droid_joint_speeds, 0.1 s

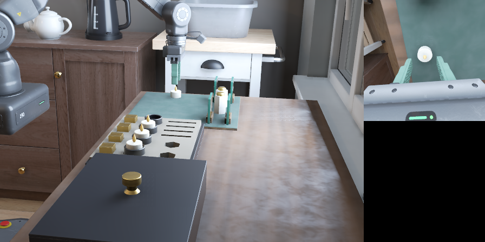R joints -41 55 72 0 53 40, 543 331 73, 0 0 -100, 1 -100 0, 50. Torso joints 435. Base. Camera 800 -1253 464, -14 94 -32, 99 15 1

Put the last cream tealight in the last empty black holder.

[0.01, 0.08, 0.02, 0.00, -0.09, -0.01, 0.55, -0.001, 0.000, 0.000, 0.00]
